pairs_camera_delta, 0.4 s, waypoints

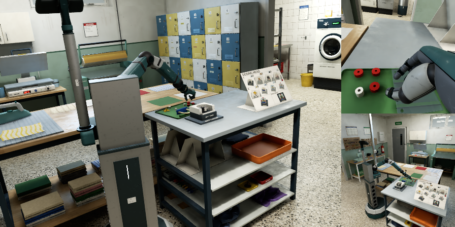R 145 -112 2195, -6 64 76, 97 -16 20, 12, tips 15 28 124, 16 66 126, 6 43 74. Base. Camera 624, -8 -95 -29

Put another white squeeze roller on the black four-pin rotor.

position x=-29 y=+3 z=+54 rotation rx=+3.2 ry=-2.0 rz=+0.8 thumb thumb_x=+0 thumb_y=+0 thumb_z=+0 index index_x=+0 index_y=+0 index_z=+0 middle middle_x=+0 middle_y=+0 middle_z=+0 | base forward=+0 left=+0 turn_left=+0.0
